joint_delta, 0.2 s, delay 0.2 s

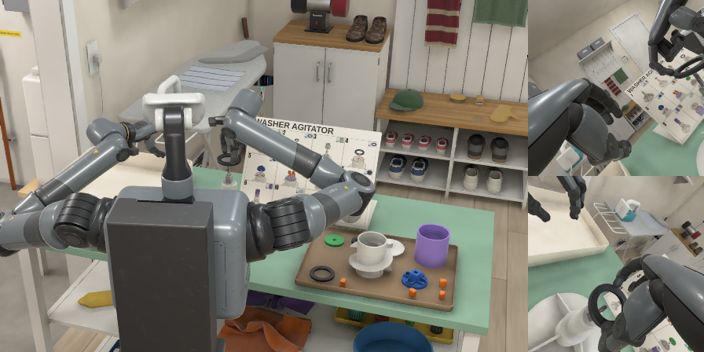R joints 64 48 -41 118 58 -90 54, 570 -44 277, -1 4 -100, 95 30 0, 36, tips 17 11 115, 27 82 116, 6 45 64, -14 43 56. L joints 25 60 -14 126 57 -44 17, 604 143 285, 46 -36 -81, -64 50 -58, 36, tips 17 -20 123, 26 -73 124, 6 -73 124, -15 -73 121. Torso joints 606. Base. Camera -1220 -272 1161, 88 7 -46, 8 -100 1

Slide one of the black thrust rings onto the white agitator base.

R423506496513472565505485t501508499i499492499m500500500r500500500 L500500500501500500500500t500500500i500500500m500500500r500501500 B500500500
